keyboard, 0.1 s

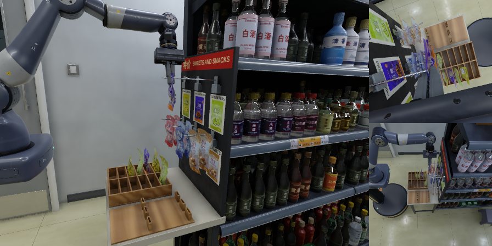R -52 12 780, 10 96 -27, -93 0 -37, 2. Camera 1203, 1 22 98, 100 -3 0

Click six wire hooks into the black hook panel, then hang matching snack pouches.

> x2
